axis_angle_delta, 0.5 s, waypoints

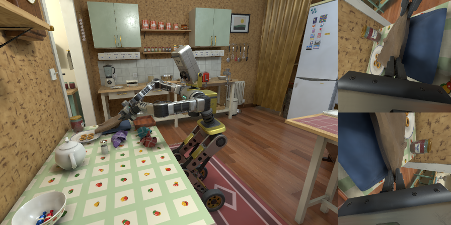R 632 -170 844, 78 9 -61, 61 10 79, 7. L 614 -35 846, 77 -34 -54, -60 -10 -79, 6. Base. Camera 450 1182 1268, -17 -94 -31, -98 19 -4

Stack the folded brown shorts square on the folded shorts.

right position: -3.2 -0.5 -2.7; rotation: -0.08 0.99 -0.07 6.2; gripper: 0.6
left position: -3.2 -0.5 -2.7; rotation: -0.14 0.99 0.00 6.5; gripper: 0.4
base: 0.0 0.0 0.0
